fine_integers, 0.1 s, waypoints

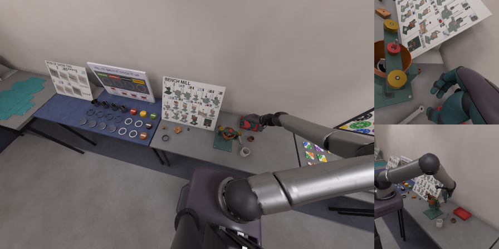R 526 -101 981, -4 0 -100, 65 76 -3, 24, tips 15 27 124, 23 66 125, 6 66 125, -10 40 66, -21 39 60. Base. Camera 8 170 1716, 50 14 -85, 26 -97 0
52561,-10076,98110,-10742,-29125,212,2418,1514,2709,12399,2340,6642,12493,607,6613,12533,-980,4019,6602,-2134,3898,5982,0,0,0

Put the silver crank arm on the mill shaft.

53242,-11018,94594,-6589,-30442,176,2449,1527,2685,12402,2340,6661,12498,605,6624,12560,-983,4024,6643,-2108,3901,6018,-27,27,1
